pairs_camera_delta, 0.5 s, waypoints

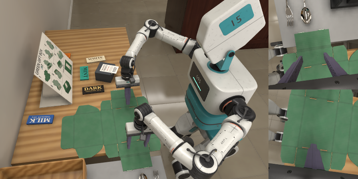R -38 73 1259, 0 83 55, -98 11 -16, 0. L 14 275 1070, -9 71 70, -98 7 -20, 74. Base. Camera 1018, 4 -70 -71

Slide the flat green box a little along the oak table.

R: position x=+4 y=+26 z=+17 rotation rx=+0.0 ry=-0.1 rz=+0.0 | L: position x=-2 y=-2 z=+37
